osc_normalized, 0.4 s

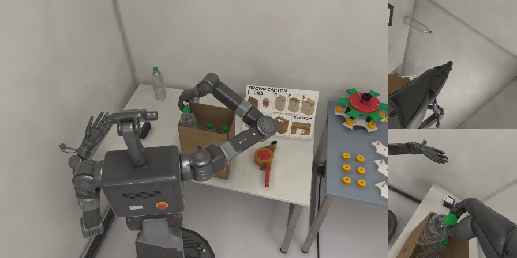R 395 -183 1188, 3 6 -100, 48 88 7, 16, tips 15 32 124, 23 67 125, 6 59 125, -10 43 56, -22 42 51. L 347 252 1220, 12 -48 87, -92 27 27, 29, tips 56 -104 74, 26 -141 100, 4 -154 102, -18 -145 97, -40 -123 85. Base. Camera -718 -228 2228, 69 2 -73, -6 -100 -7

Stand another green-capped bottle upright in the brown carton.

[0.000, 0.000, -0.508, 0.042, -0.023, 0.151, 0.99, 0.000, 0.000, 0.000, 0.000, 0.000, 0.000, 0.000, 0.000, 0.000, 0.000, 0.000, 0.000, 0.000, 0.000, 0.000, 0.000, -0.002, 0.001, 0.000, 0.000, 0.000, 0.41, 0.000, 0.000, 0.000, 0.000, 0.000, 0.000, 0.000, 0.000, 0.000, 0.000, 0.000, 0.000, 0.000, 0.000, 0.000, 0.000, 0.000, 0.000]
